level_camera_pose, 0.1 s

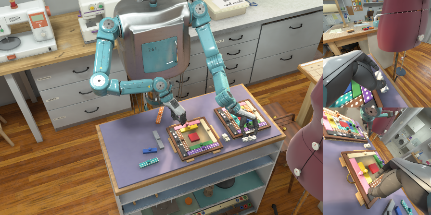R 44 1212 1090, 1 100 0, 71 -1 -70, 23, tips 15 21 125, 15 73 126, 6 44 74. L 396 1240 1019, 12 82 -56, -98 0 -21, 22, tips 15 -21 124, 15 -73 126, 6 -43 74. Base. Camera 1293, -2 71 70, 100 3 0
R511803522501600500571499430023t500500500i500500500m500500500 L599810505512582444402500479022t500500500i500500500m500500500 B500500500

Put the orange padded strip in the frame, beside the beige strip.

R508803526507600505561499421023i499500500
